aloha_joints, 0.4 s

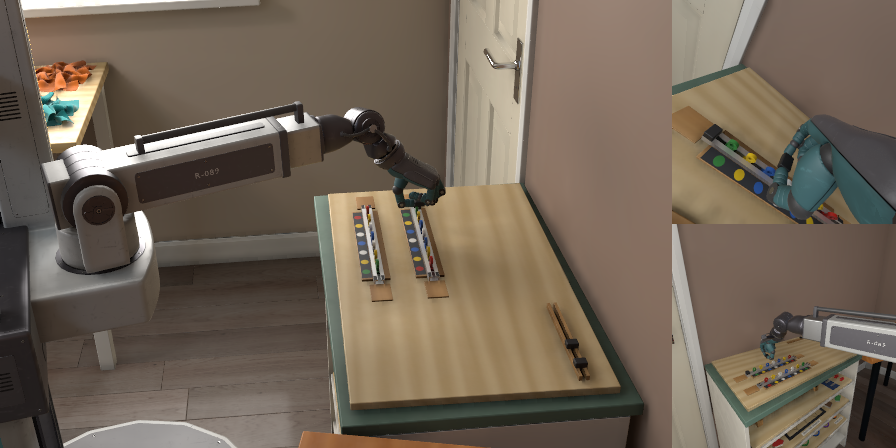R joints -6 91 51 -15 -56 25, 691 44 856, 1 0 -100, 97 -25 1, 3, tips 18 31 104, 18 63 105, 7 34 80, -8 30 72, -18 31 65. Torso joints 543. Base. Camera 72 -1527 1793, 23 84 -50, 96 -29 -3
[-0.106, 1.593, 0.051, -0.255, -0.980, 0.433, 0.03, 0.018, 0.031, 0.104, 0.018, 0.063, 0.105, 0.007, 0.034, 0.080, -0.008, 0.030, 0.072, -0.018, 0.031, 0.065, 0.543, 0.000, 0.000, 0.000]

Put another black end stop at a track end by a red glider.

[-0.304, 1.576, 0.038, -0.365, -1.023, 0.653, 0.00, 0.018, 0.032, 0.103, 0.019, 0.059, 0.103, 0.007, 0.034, 0.078, -0.008, 0.030, 0.070, -0.017, 0.031, 0.064, 0.543, 0.000, 0.000, 0.000]
